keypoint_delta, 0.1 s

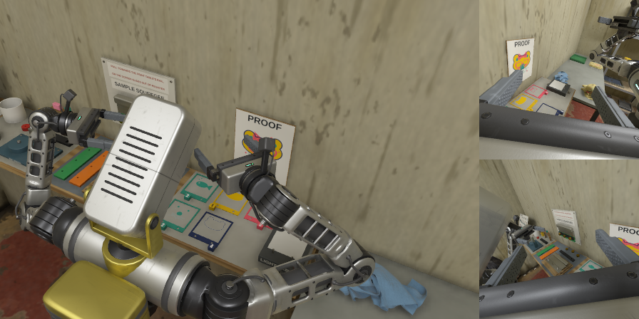R -9 546 686, -49 7 87, 87 3 49, 110. L -298 668 896, 99 7 -10, -11 2 -99, 110. Camera 1026, 3 64 76, 100 -4 0

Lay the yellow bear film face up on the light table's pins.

R500482500 L500483500500500500500500500
